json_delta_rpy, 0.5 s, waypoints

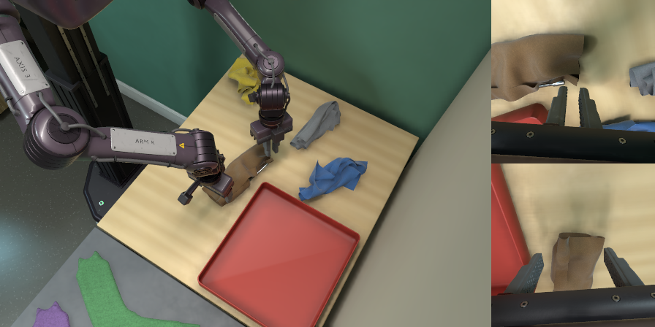R 476 -111 882, 0 14 -99, -100 0 0, 80. L 536 93 862, 15 -12 -98, 50 87 -3, 15. Base. Camera 799 -510 1957, -24 42 -88, 85 53 2

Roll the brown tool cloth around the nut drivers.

{"right": {"position": {"x": 0.2, "y": 0.0, "z": -0.1}}, "left": {"position": {"x": -2.0, "y": -0.3, "z": 0.0}, "rotation": {"roll": -3.5, "pitch": 2.0, "yaw": 17.0}, "grip": 0.10}, "base": {"forward": -0.1, "left": -0.1, "turn_left": 0.0}}
